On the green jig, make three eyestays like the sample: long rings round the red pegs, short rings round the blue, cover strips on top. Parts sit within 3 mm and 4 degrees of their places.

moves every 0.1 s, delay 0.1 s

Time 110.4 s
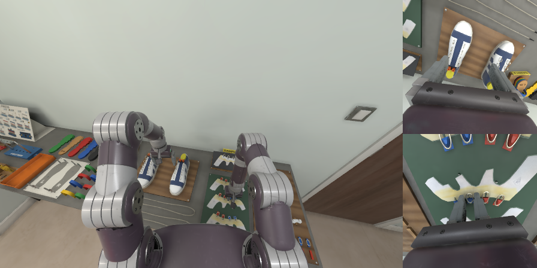C544 R547717333500600501400500506022e547590331 L451661359500600500400500502094e453554310

R509483492
R518486486500501500500
R528490480500502500500
R536494475500502500500
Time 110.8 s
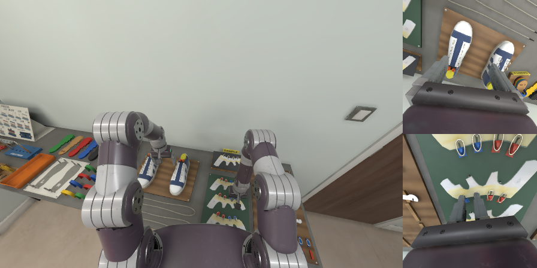C544 R555712328500600501400500507022e556584328 L451661359501600500400501502094e453554311

R540497471500502500500
R542499470500503500500
R542500470
R541500470499502499500
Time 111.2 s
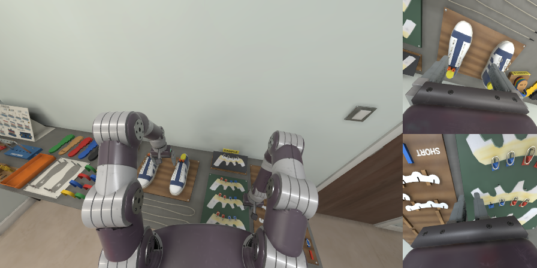C544 R573711315499600501401499510022e577584322 L451661359500600500400500502094e453554311

R541500470499502499500
R542500470500503499500
R543500470500503499500
R543500471
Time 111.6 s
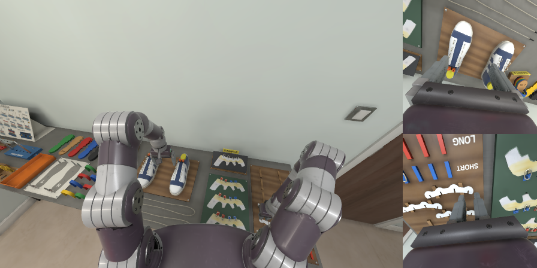C544 R591711302499600501401499514022e598584307 L451661359500600500400500502094e453554311

R542500471499502499500
R542503471499503499500
R541505471
R537507474500502499500
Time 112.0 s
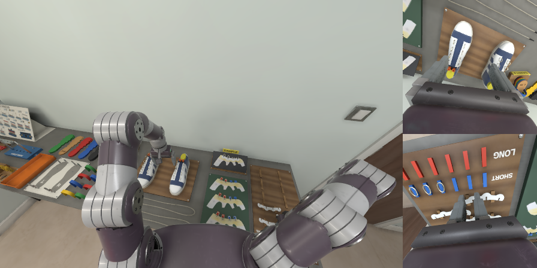C544 R610713290499600500401499517022e612585290 L451661360500600500400500502094e453554311

R532508478500502499500
R523509484
R514509490499501499500
R507508496
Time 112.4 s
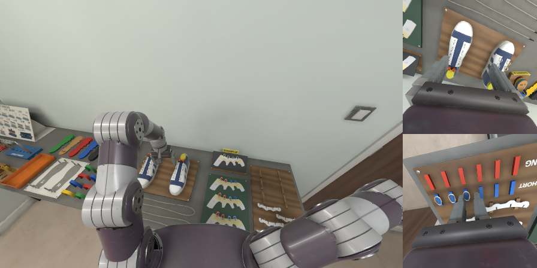C544 R620717283499600500402499519022e618589281 L451661360500600500400500502094e452554311

R502508499
R500507499
R500504499
R499501499
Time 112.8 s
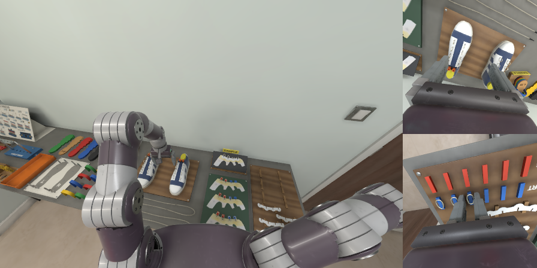C544 R621720282500600500402500519022e619593281 L451661360500600500400500502094e452554311

hold
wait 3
R498499499
hold
hold
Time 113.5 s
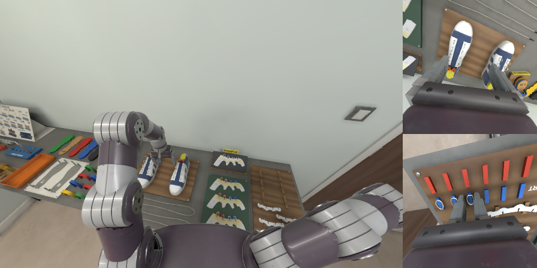C544 R621720282500600500402500519022e619593281 L451661360500600500400500502094e452554311

R499499499500500500493
hold
hold
hold
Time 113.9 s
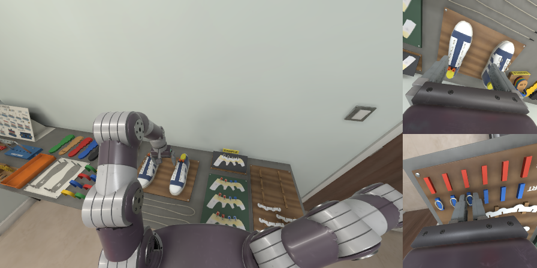C544 R621720282500600500402500519017e619593281 L451661360500600500400500502094e453554311

hold
R499494500
R499488500
R495483502
R489481506501499500500
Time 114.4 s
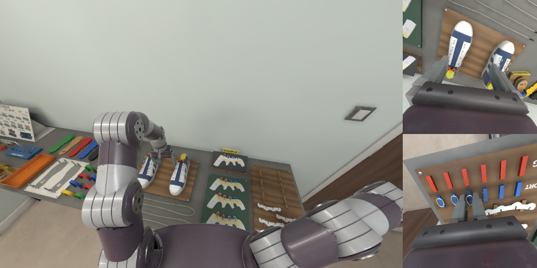C544 R620716283500600500402500519017e617588282 L451661360500600500400500502094e452554311

R480484513501498500500
R471488520500497500500
R464492527500497500500
R459496530500496500500
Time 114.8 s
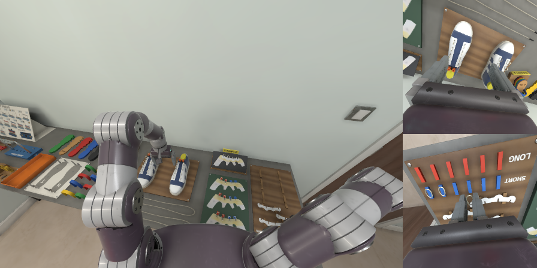C544 R609711292500600500401500516017e610583292 L451661360500600500400500502094e453554311

R457499531500496500500
R456500532500496501500
R457499532501496501500
R456499532501495500500
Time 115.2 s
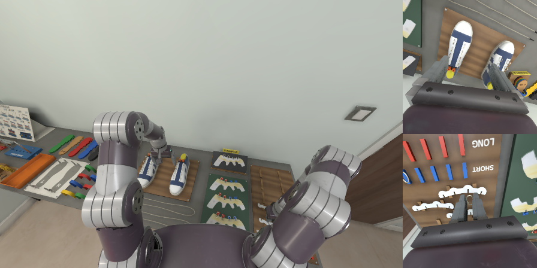C544 R590710306500600499400500510017e594583310 L451661360500600500400500502094e453554311

R456500532501495500500
R457500532501496501500
R457502532501496501500
R458505533501496501500
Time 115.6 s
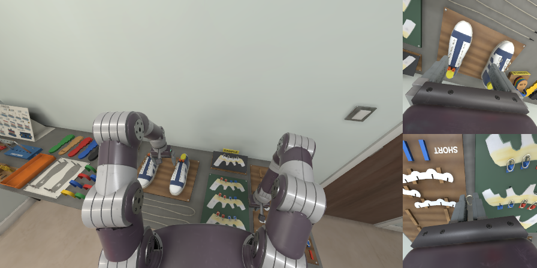C544 R571711320501600500400501503017e572584323 L451661359500600500400500502094e453554311

R462507529501496501500
R468508525501497501500
R477509518501498501500
R486509511
